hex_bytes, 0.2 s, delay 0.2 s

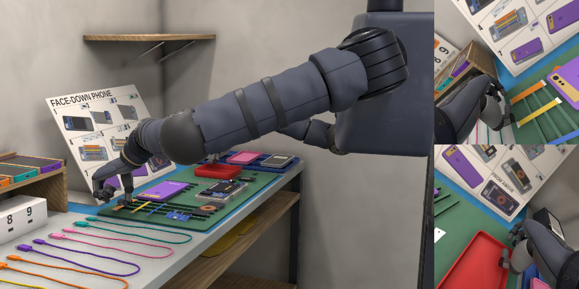R -38 414 1700, -3 100 1, -91 -4 40, 10, tips 17 29 107, 17 65 108, 6 43 74, -10 40 66, -21 39 60. L -247 417 1292, -6 100 3, 91 7 -40, 11, tips 17 -28 106, 17 -65 108, 6 -44 74, -10 -40 66, -21 -39 59. Base. Camera 1291, 0 20 98, 100 0 0

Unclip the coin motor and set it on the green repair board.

7FC7FF821800800800E59800800800800800800800800800800800800800800800800800800800800800E29800800800800800800800800800800800800800800800800800800
